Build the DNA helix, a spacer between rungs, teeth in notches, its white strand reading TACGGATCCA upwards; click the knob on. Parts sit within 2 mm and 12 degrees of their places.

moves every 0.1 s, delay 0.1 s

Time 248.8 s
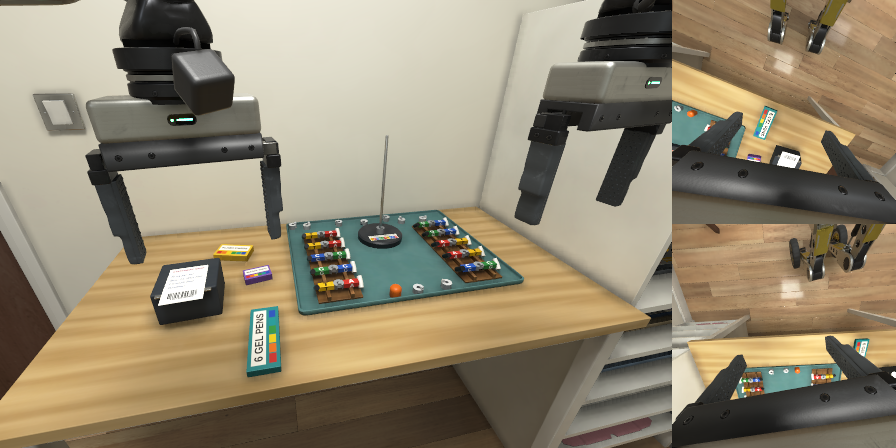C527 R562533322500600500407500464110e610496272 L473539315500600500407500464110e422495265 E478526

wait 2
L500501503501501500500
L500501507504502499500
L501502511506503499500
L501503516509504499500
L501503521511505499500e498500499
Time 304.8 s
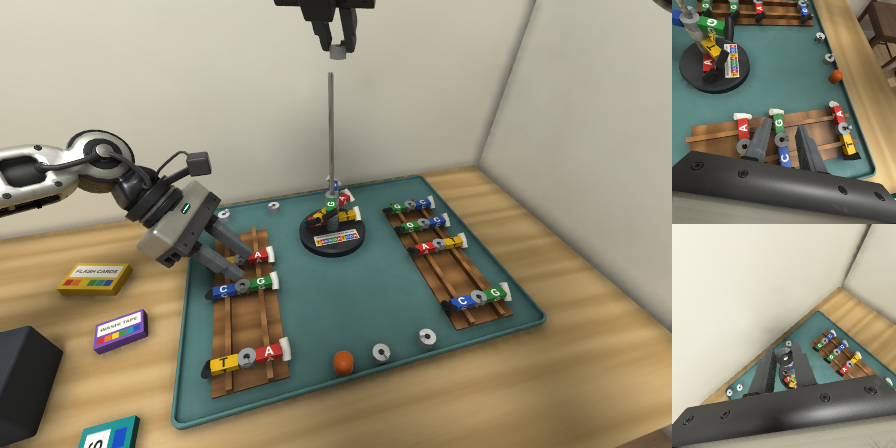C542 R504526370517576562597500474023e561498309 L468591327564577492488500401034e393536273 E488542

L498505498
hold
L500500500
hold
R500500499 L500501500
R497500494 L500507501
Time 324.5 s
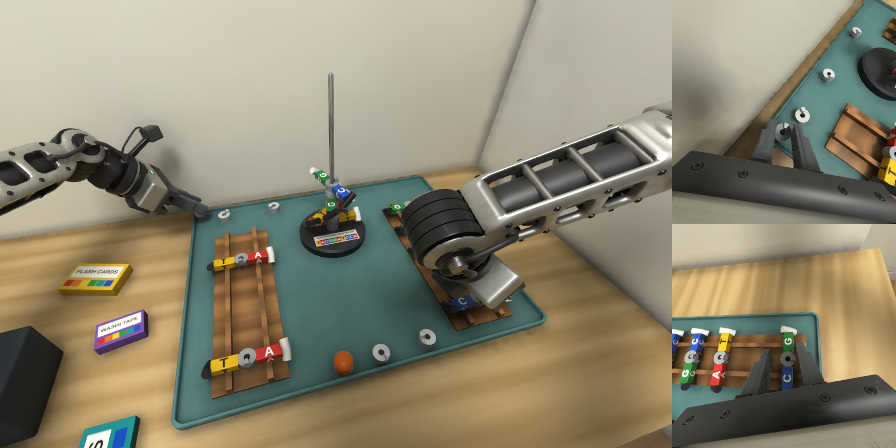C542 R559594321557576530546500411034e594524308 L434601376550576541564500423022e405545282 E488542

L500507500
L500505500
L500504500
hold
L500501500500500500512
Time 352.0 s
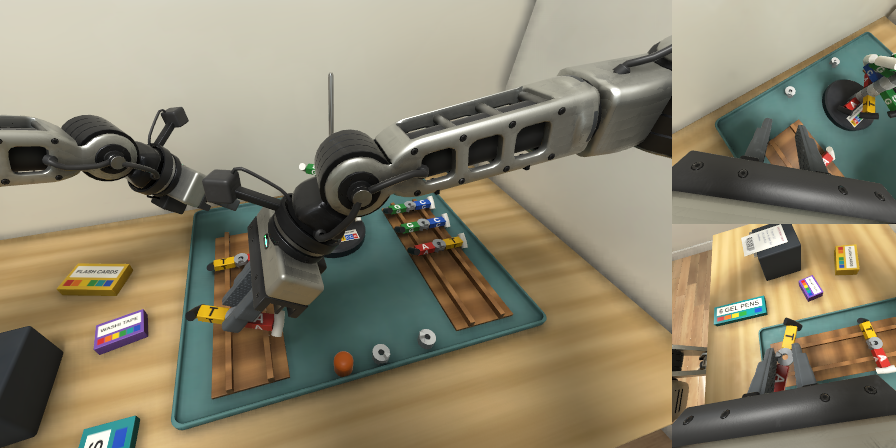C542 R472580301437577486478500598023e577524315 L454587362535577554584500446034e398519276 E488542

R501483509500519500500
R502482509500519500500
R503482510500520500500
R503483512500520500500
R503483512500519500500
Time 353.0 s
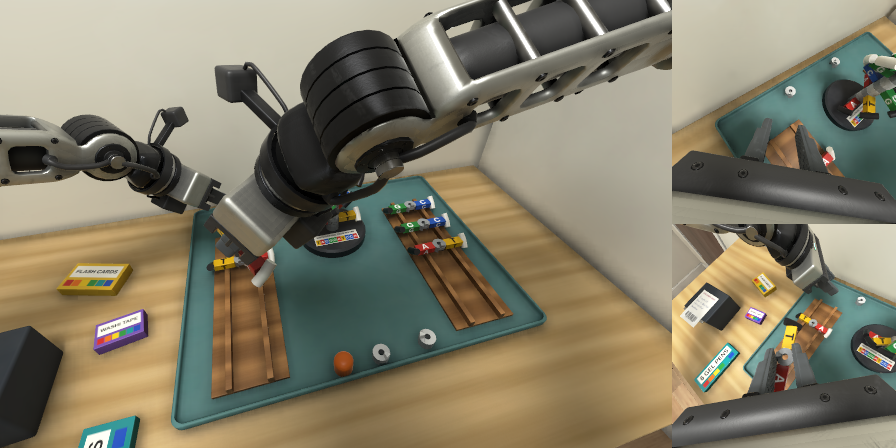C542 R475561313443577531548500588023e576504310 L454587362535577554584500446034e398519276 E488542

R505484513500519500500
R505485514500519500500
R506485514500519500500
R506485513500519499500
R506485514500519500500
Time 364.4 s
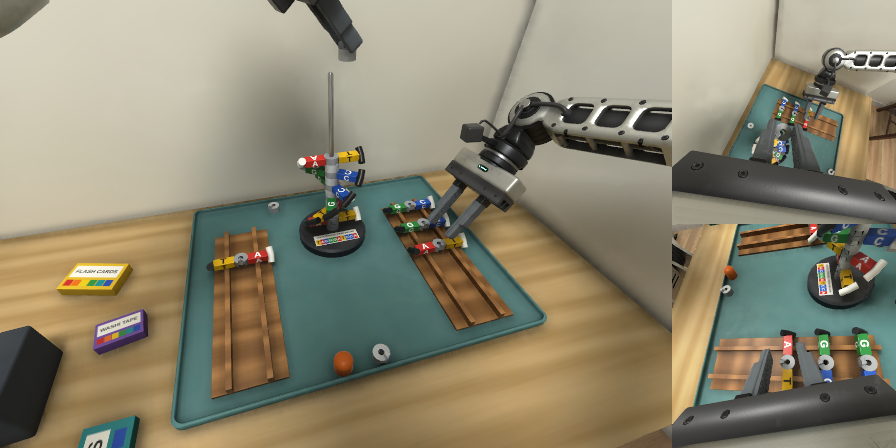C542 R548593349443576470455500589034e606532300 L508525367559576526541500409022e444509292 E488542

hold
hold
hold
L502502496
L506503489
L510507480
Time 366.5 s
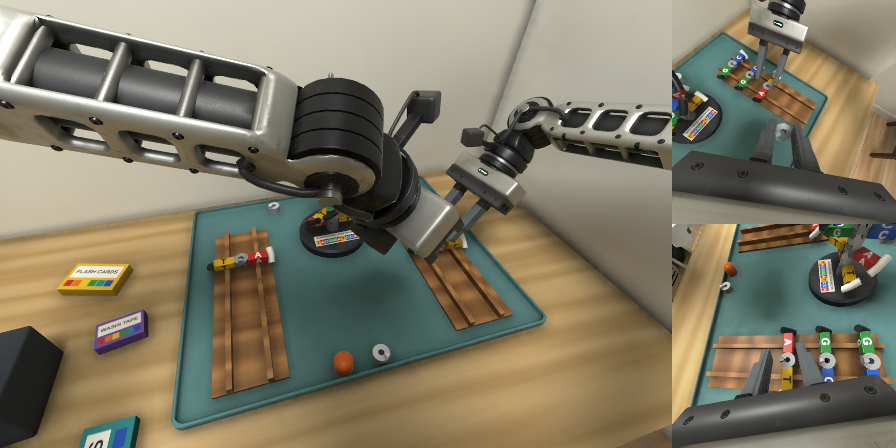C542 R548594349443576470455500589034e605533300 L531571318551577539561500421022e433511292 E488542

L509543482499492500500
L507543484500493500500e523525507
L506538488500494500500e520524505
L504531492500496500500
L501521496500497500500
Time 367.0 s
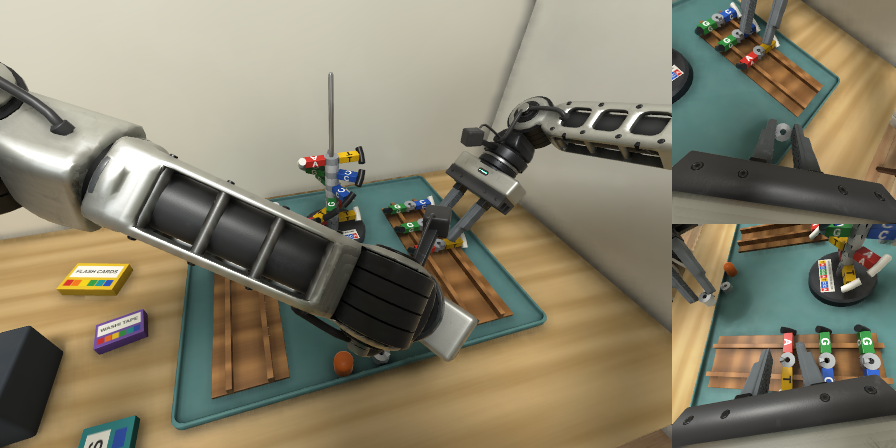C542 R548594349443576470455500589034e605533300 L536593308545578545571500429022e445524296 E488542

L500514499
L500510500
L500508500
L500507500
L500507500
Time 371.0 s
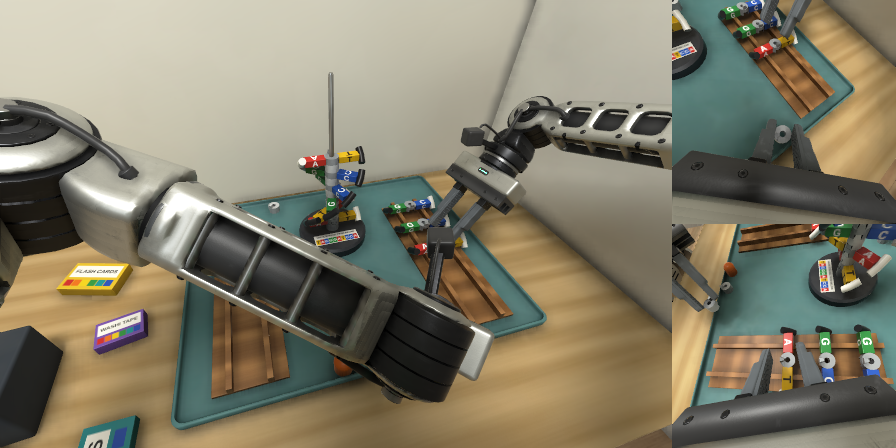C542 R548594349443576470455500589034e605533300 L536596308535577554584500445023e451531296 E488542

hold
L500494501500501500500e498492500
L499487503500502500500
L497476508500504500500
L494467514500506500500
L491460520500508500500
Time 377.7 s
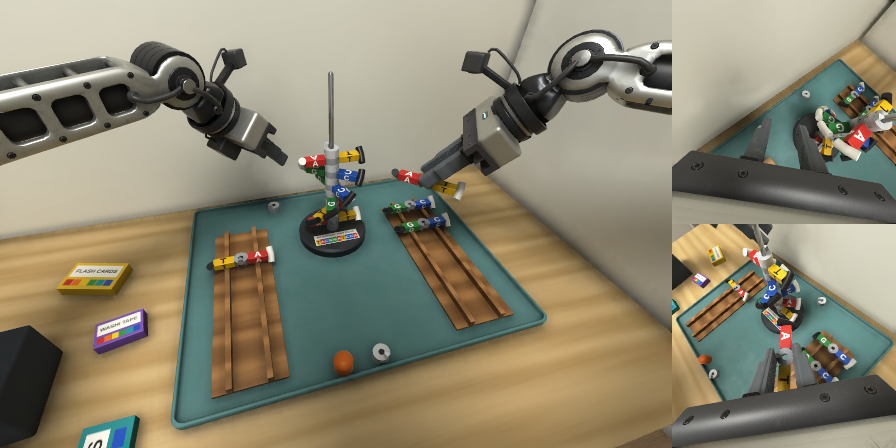C542 R537567353439576522533499594023e617522286 L475573376536576554583500445035e413530288 E488542

R490482503500519500500 L490535515500482501500
R489482503500519500500 L492535513500482500500
R489482503500519500500 L494531510500484500500
R490482502500519500500 L496527506500488500500
R490482502500519500500 L498520503500492500500
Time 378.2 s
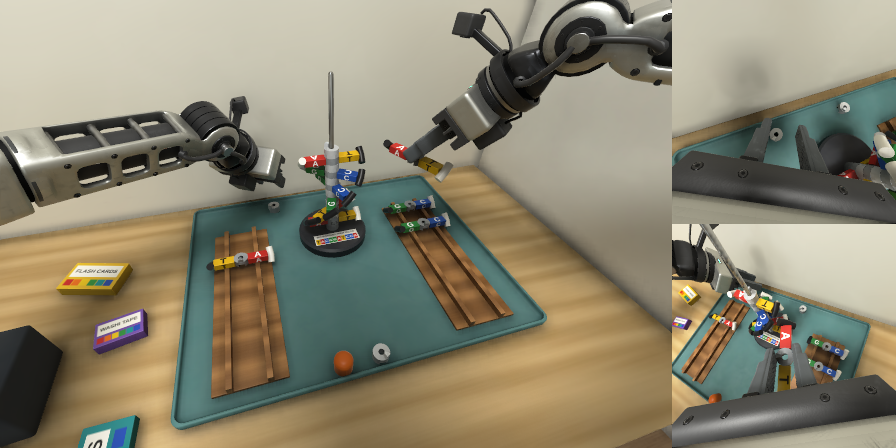C542 R531557354451577541564500577023e614516287 L470591383517577562597500474035e420537291 E488542

R489482502500519500500 L499513501
R489483502500519501500e483476507 L499506500500499500500
R489483501500519501500 L499502500500499500500
R490483501500519500500
R489483502499519500500
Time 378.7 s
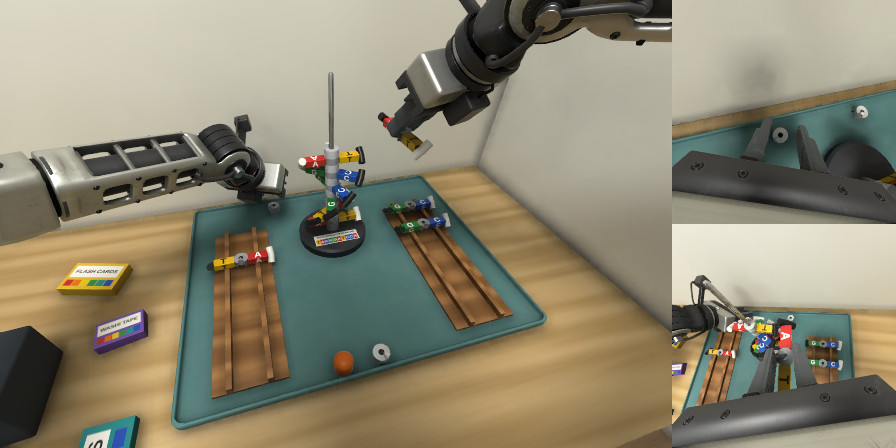C542 R525548355468576556587500550023e607504291 L470597384512577563598500482035e422540292 E488542

R489483502499519500500
R489484501500518500500
R489484500501518500500
R488483500500519500500
R487484500500519500500
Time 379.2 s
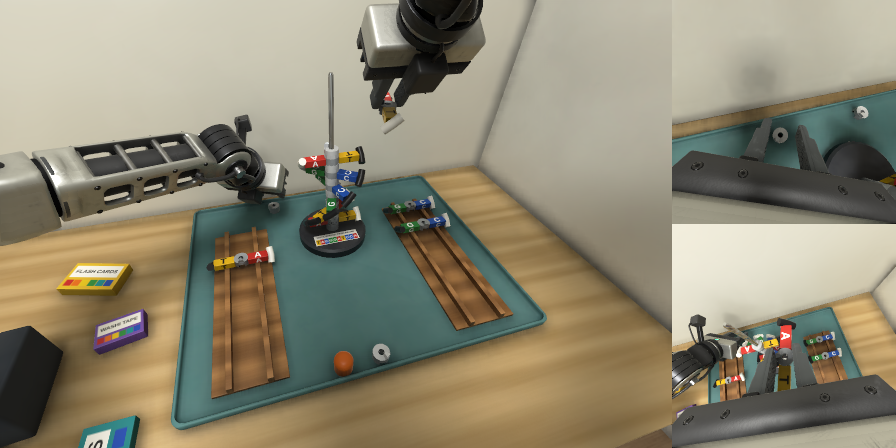C542 R519539356489576564598500517023e592493295 L470597384512577563598500482035e422540292 E488542

R487485500500519500500e465480501
R488485500500518500500
R487485500500518500500
R486487500500518500500
R485489500500518500500
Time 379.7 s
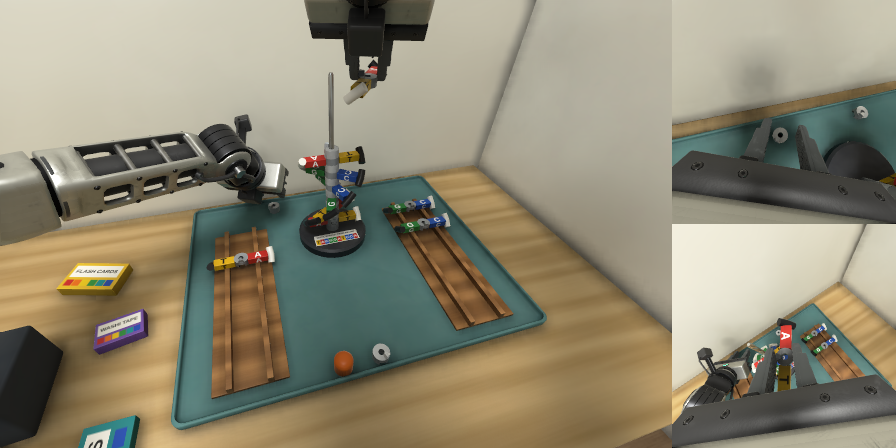C542 R512530356512577563598500482023e573483296 L470597384512577563598500482035e422540292 E488542

R486491499500516500500
R486493499501512500500
R487497499501507500500
R489500499500503500500
R494500500
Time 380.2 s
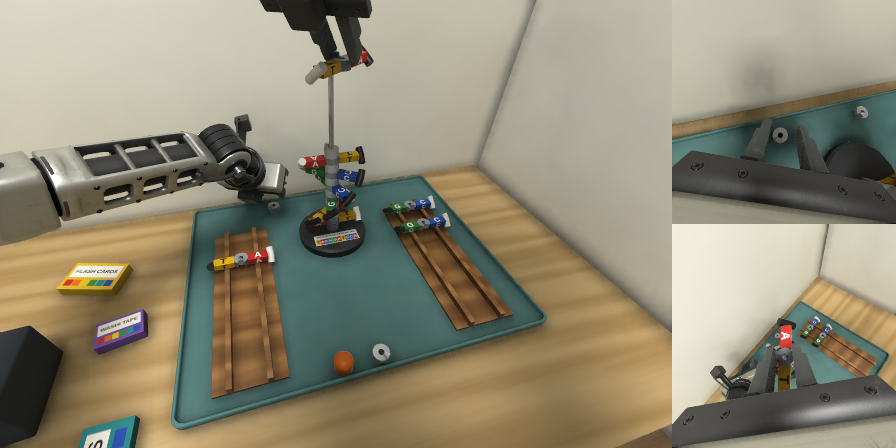C542 R505526356528576558591500458023e557481297 L470597384512577563598500482035e422540292 E488542

hold
R500500500500500501500
hold
hold
R500500507 L500508500
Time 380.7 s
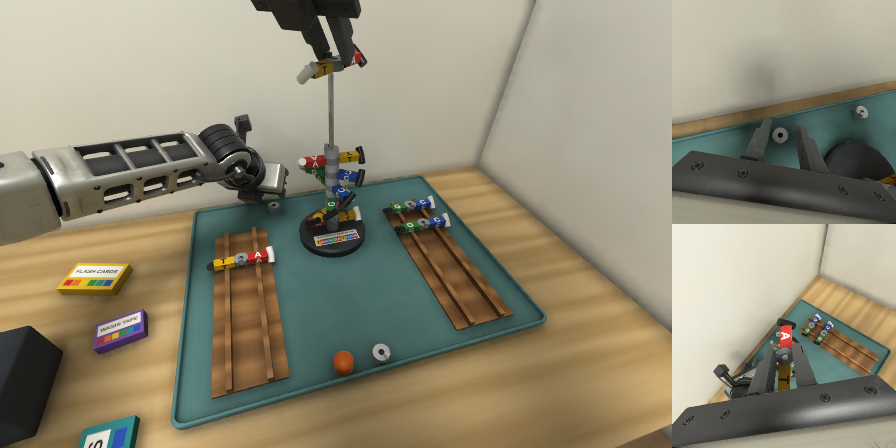C542 R503526356527577558590500457023e555481297 L470597384512577563598500482035e422540292 E488542

R499501513 L499515500
R498502516 L500517500
R498502515 L500513500
R498502515500499499500 L501509500
R498504514 L500505500
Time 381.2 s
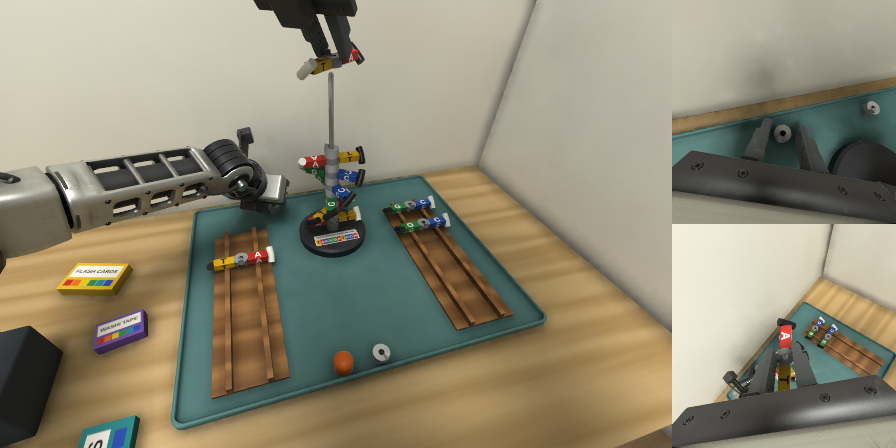C542 R503527362528577558590500457023e553483299 L469604384512577563598500482035e423543292 E488542

R499505508 L500503500
R500506502 L500501500500500500466
R500507499
R500508499
R500513500
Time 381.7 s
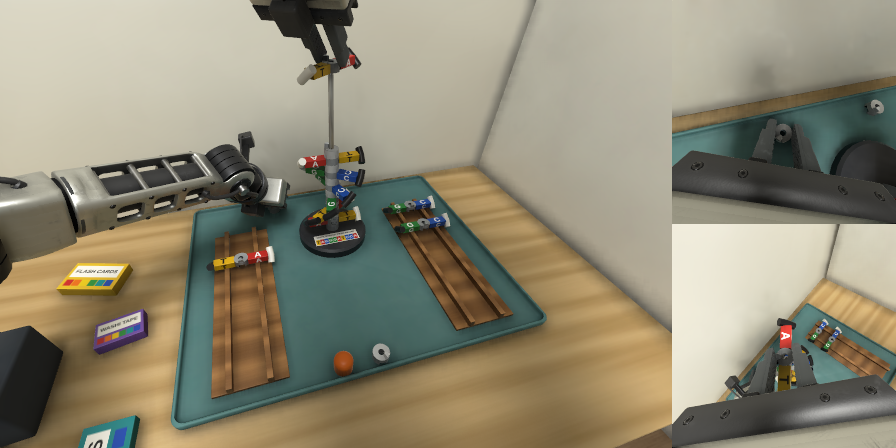C542 R502530365528577558591499458023e551486301 L469605384512577563598500482022e424544292 E488542

R500519500 L500499500
R500527500 L500496500
R501533500e500507506 L500492500
R501537500e499508506 L500486500
R500536500 L500482500
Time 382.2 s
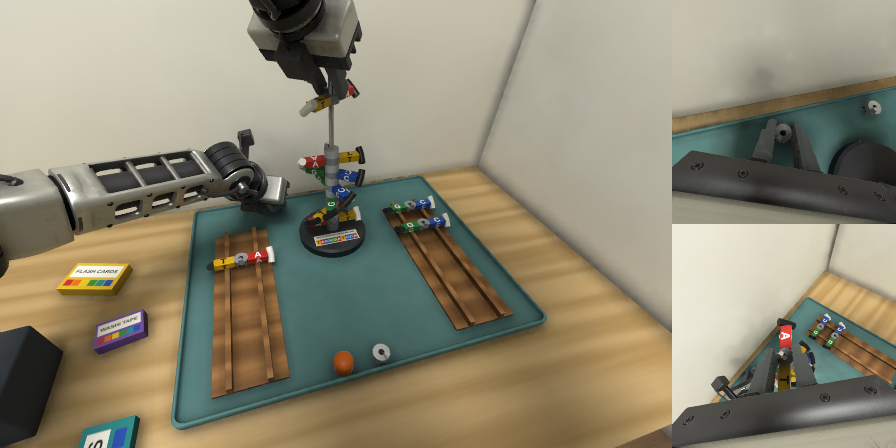C542 R502542365528577558591500457023e552489303 L470603384512577563598500482022e423543292 E488542

R500530500 L500484500
R500522500 L500489500
R501515500
R501511500
R500506500 L500500500
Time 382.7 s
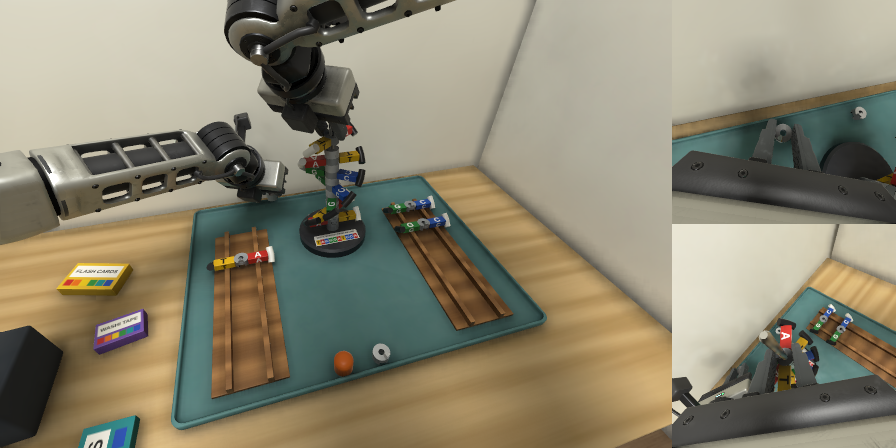C542 R502556365528577558590500457023e551493306 L470596384512577563598500482022e422540292 E488542

R500504500
hold
hold
R501501500500500500511
hold
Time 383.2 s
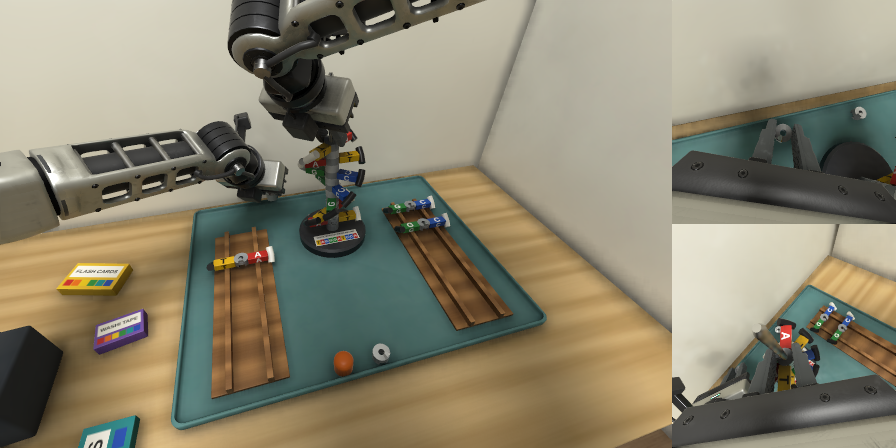C542 R502558365528576558590500457023e550494307 L470596384512577563598500482022e422540292 E488542

R500500501
hold
R499499499
R498496496 L499495500500502500500
R497490493 L499489499500505500500
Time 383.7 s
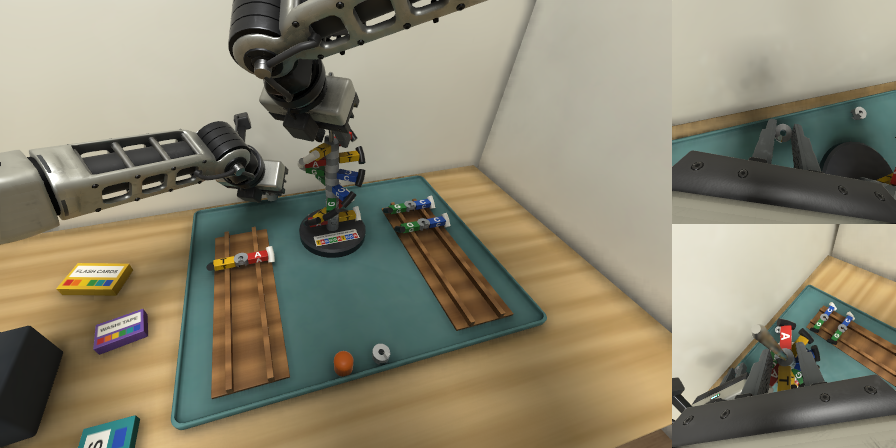C542 R502558365528577558590500457034e550494307 L470596384512577563598500482022e422540292 E488542

R494484488500496500500 L500478497500509500500
R493480485499490501492 L503469495500512500500
R497482485499486501500 L505460493500515500500
R503486487499484500500 L509457491500517500500
R510494492499483500500 L510456490500518500500
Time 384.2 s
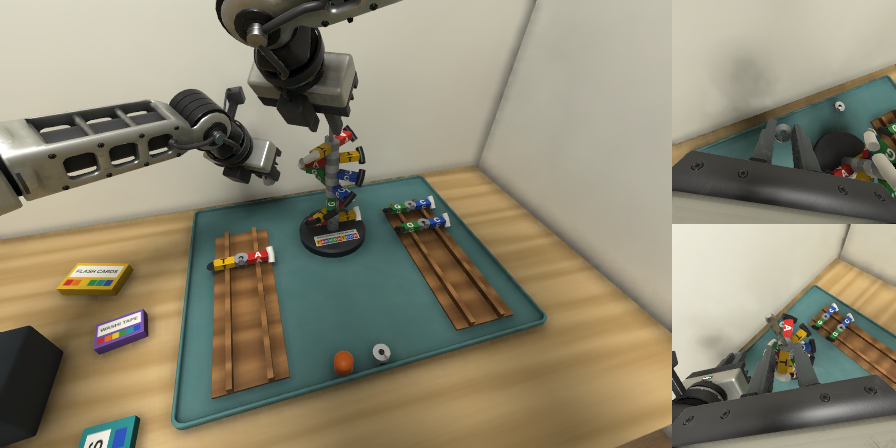C542 R500550359520577561595500469026e555489304 L470583382523577560593500464022e417534290 E488542

R515501496498483500500 L512456489500519500500
R518507499498482500500 L513456489500519500500
R517510501499481500500e538507496 L514456488500518500500
R517512502499482500500 L516457487500518500500
R517511502498482500500 L516458487500518500500
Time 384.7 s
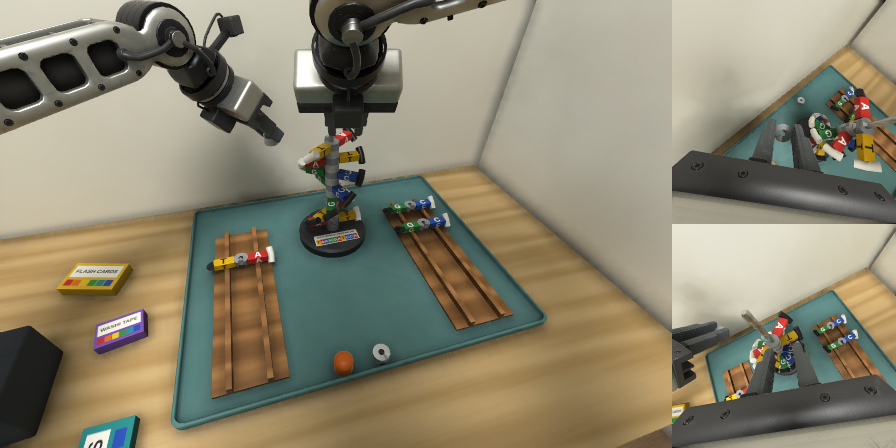C542 R507551357499578562600500502026e575490302 L477559376542577549576500435022e415527289 E488542

R517512503498482500500 L517459487500518500500
R516513503499482500500 L518459486500518500500
R516514503499481500500 L520460486500518500500
R516513504499481499500 L521463486500517500500
R516514504499482499500 L522470487500514500500
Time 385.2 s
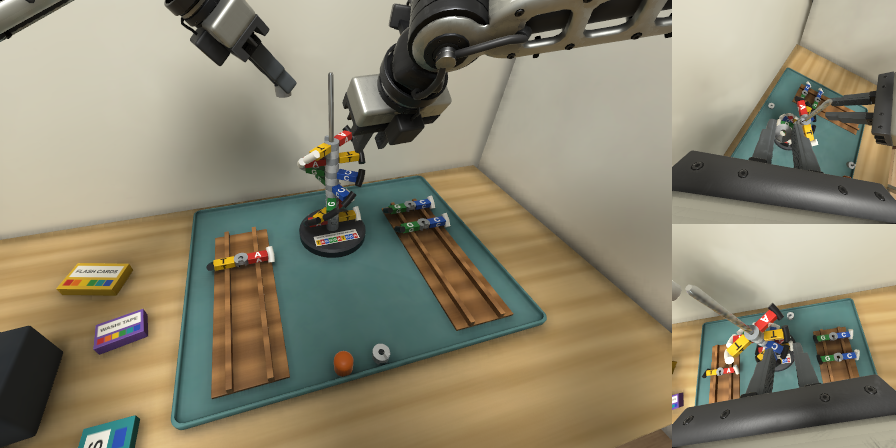C542 R516557358478580556593500536026e593499299 L486536368556576532550500413022e423518291 E488542

R515514504499482499500 L520478489500511500500
R515514503499481499500 L516488493500507500500
R515513503499481499500 L511496496500503500500
R515514504499481499500 L506499498
R515514504499481499500
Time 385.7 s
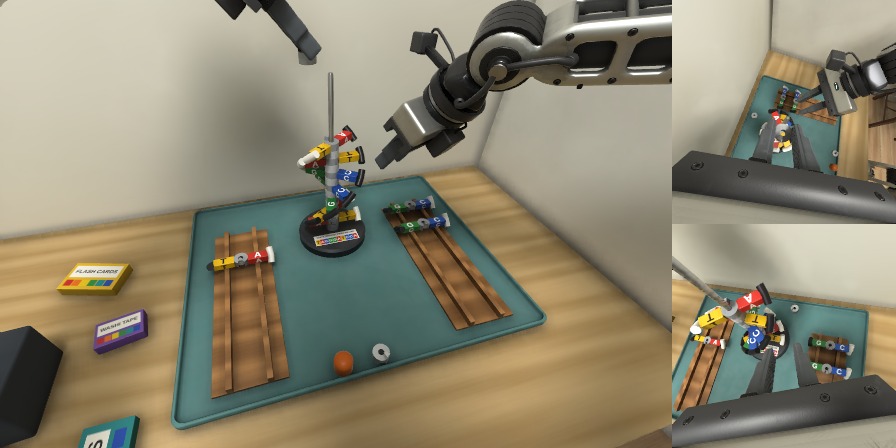C542 R524565360462581544575500566026e604510296 L496526363561577522534500406022e433513292 E488542

R516514503499481499500e508513497
R516515503499481499500
R515515503500481499500
R515516503500481498500
R515515503500481498500
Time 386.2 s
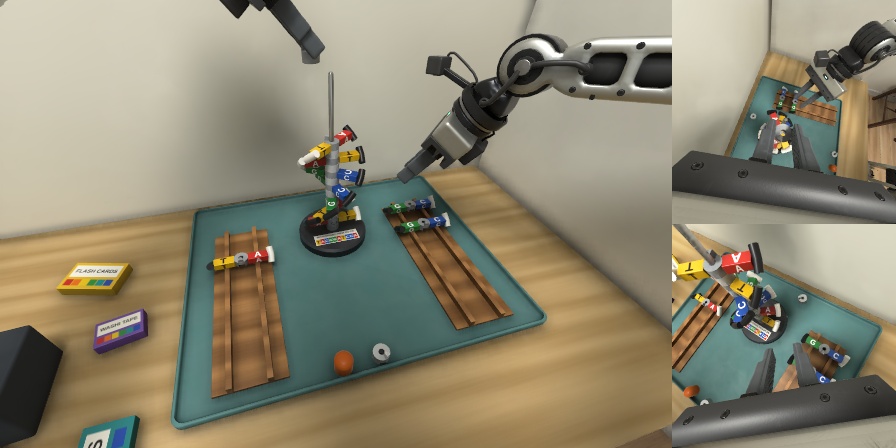C542 R533573362451583527548500588026e609518295 L496526363561576522534500406022e433513292 E488542

R515515503500481499500
R516516503500481499500
R515516503500481498500
R515516503500481498500
R515516503500482499500
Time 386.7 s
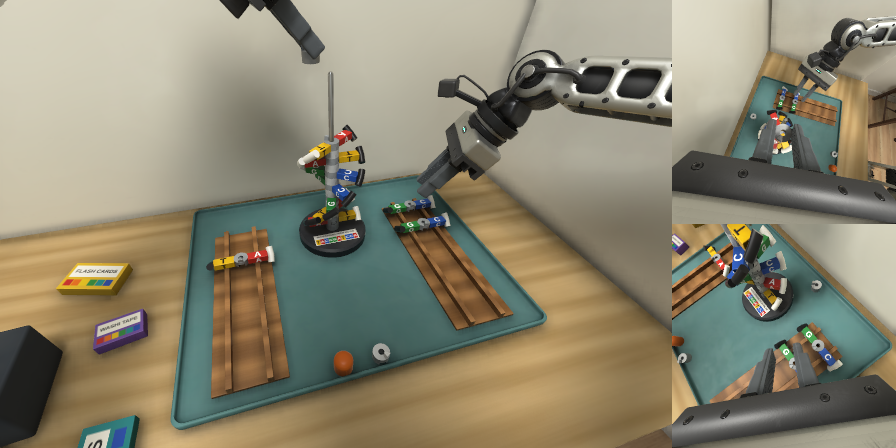C542 R541581363447584508515500599026e607525298 L496526363561577522534500406022e433513292 E488542

R515517503500482499500
R513517503501482499500
R511517503501484498500
R510515502500487498500
R507513502500492499500
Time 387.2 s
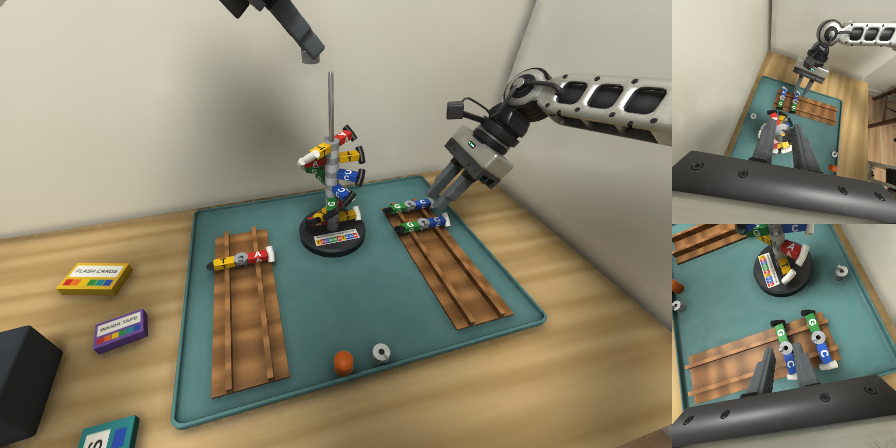C542 R549590365449585491482500598026e602530303 L496526363561577522534500406022e433513292 E488542

R504511501
R502506500500499500500
hold
hold
R500508501 L509501502
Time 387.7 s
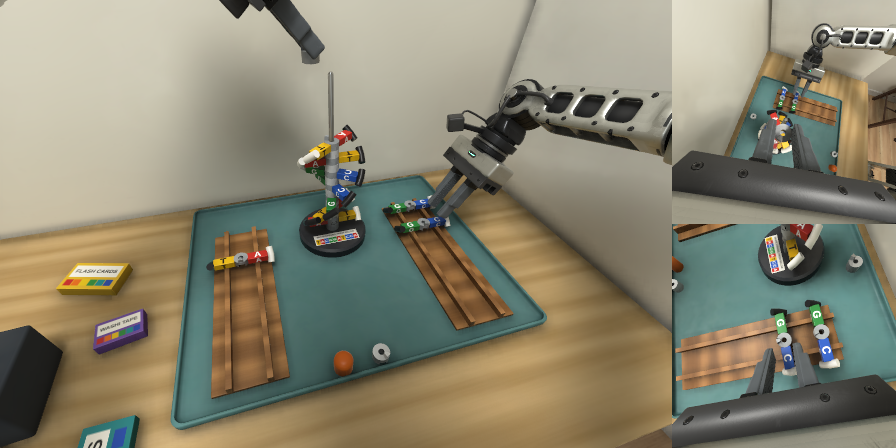C542 R551595365450586486474500597026e599533305 L496526363561576522534500406022e433513292 E488542

R500515502 L517502503
R500516501e497503502 L517503503
R500512500500501500500 L511504503
R500508500 L505505502
R501506500 L501506501
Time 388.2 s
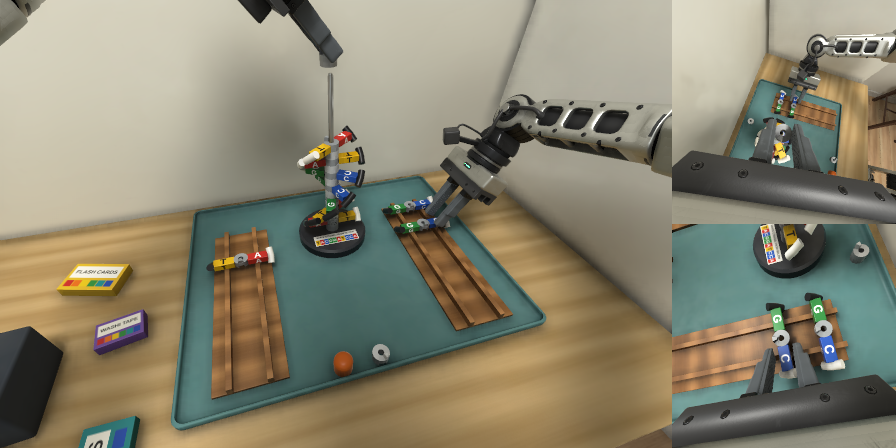C542 R551601366450586487475500597026e598535306 L502528364561577522534500406022e439513293 E488542

L499507500
R500500500500500500474 L499508499
L500512499
L500517500
L500524500
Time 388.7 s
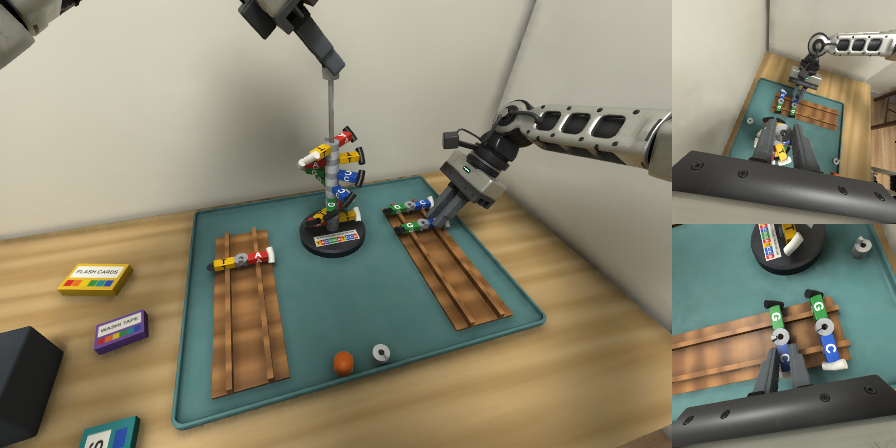C542 R551602366450586487475500597015e598536306 L503532364561577522534500406022e436515293 E488542

L500530500
R500497500 L500533500
R500492500 L499532500
R500485500 L500526500
R500482500 L500519500
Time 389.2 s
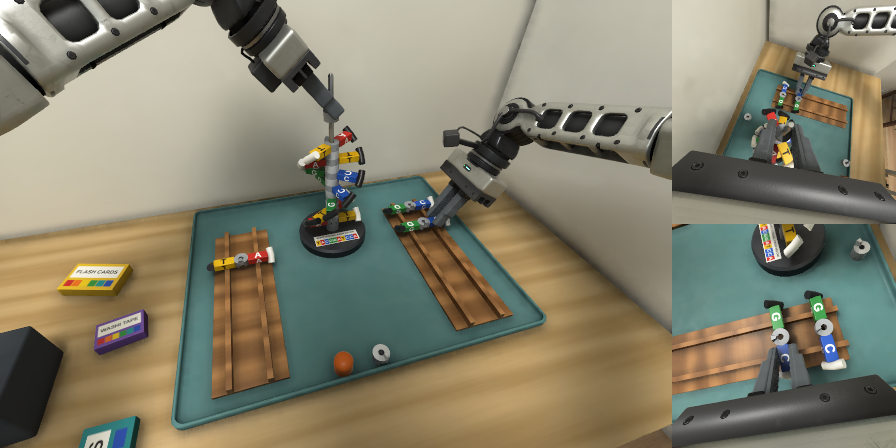C542 R551601366450586487475500597015e598535306 L503548364561576522534500406022e431524294 E488542

R500484500 L500514500
R500489500 L500510500
R500494500 L500506500
L500504500
hold
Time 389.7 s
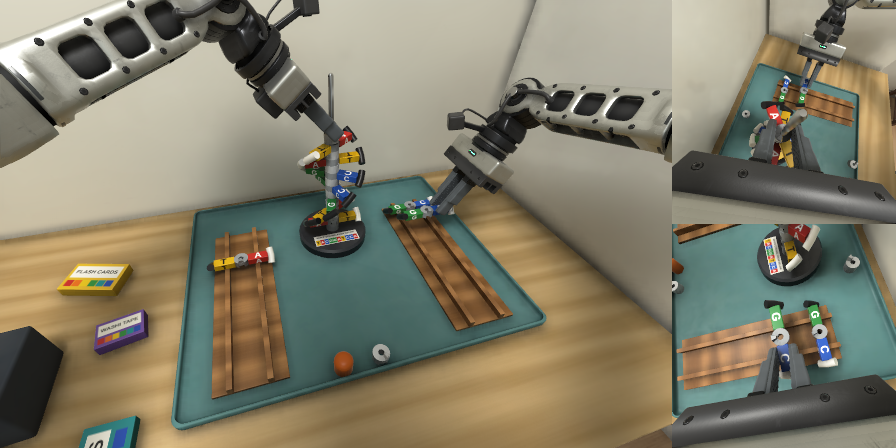C542 R551594366450586487475500597015e599532305 L503555364561576522534500406022e430528294 E488542

hold
hold
R499497500500502500500 L500501500500501500512
R498493500500505500500 L499500500
R497485501500510500500 L495498498
R494479500500514500500 L489493496500499500500
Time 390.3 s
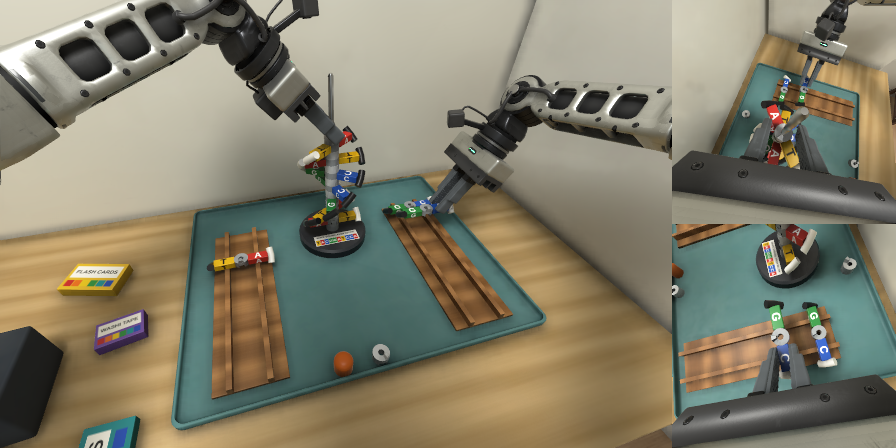C542 R551593366450586489478500598015e600531305 L503555364561576521533500406034e430528294 E488542

R491475500500517500500 L479488491500495500500
R490474500500518500500 L472487486500492500500e465489487
R488473499500519500500 L473491480500488501500e461488482
R487473498500519500500e508483489 L481497474500486500500
R487474499500520500500 L491507467500484500500
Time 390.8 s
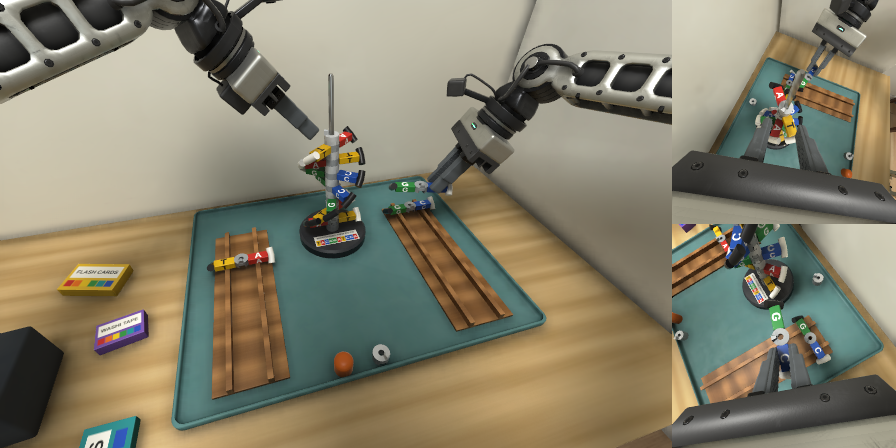C542 R546579366449586505509500600015e606525299 L492550358557577528544501410034e415525288 E488542

R487474499500520500500 L500514462500482500500
R487475498500519500500 L508519461499481500500
R487474498500519500500 L513522463499481499500
R486475499500520500500 L517524465499481499500
R486475499500520500500 L519525467499481500500
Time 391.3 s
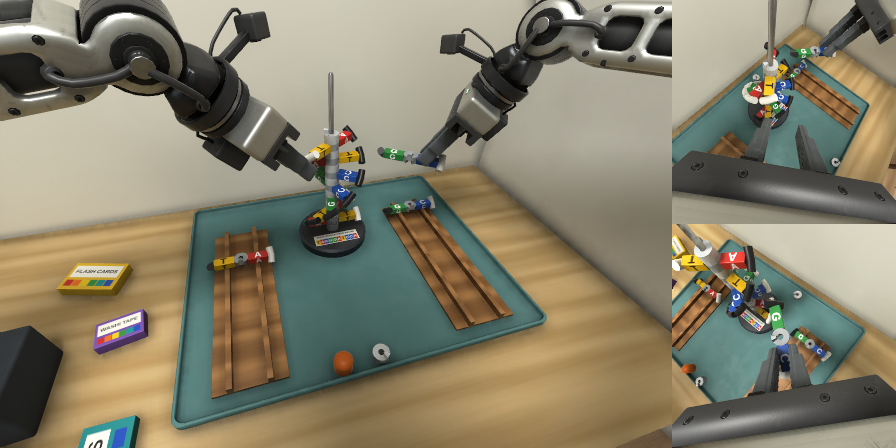C542 R539565365454586523544500590015e608516295 L492558339545576546571501429034e403520280 E488542

R486475498500519501500 L520526468500480500500
R486476498500519501500 L520527469500480500500
R485476497500520500500 L520527470499480500500
R485476497500520500500e484474500 L521527472499480500500
R485476497500519500500 L522528472500480499500
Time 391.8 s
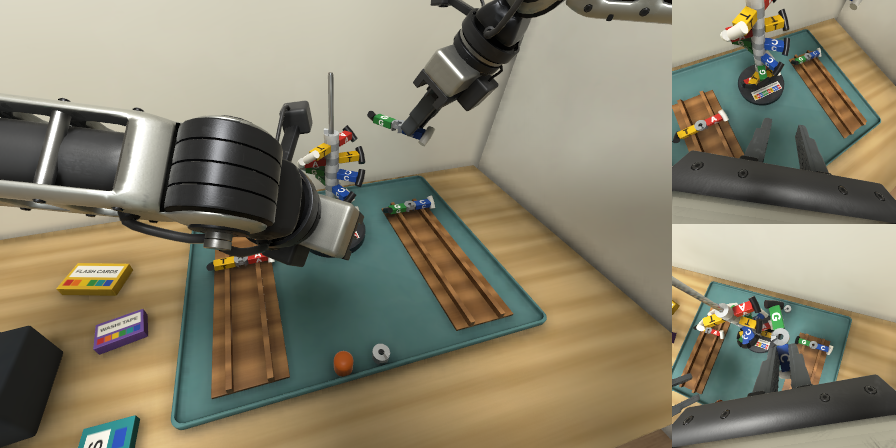C542 R531552364465586538574500568015e604506294 L502572322526577559591501459034e417520288 E488542

R485477497500519500500 L522530472500480499500
R485477497500520500500 L521531473500480500500
R484477496500520500500 L519531475500481500500
R483478495500519501500 L517529480500484500500
R482479495500519501500 L513526484500487500500
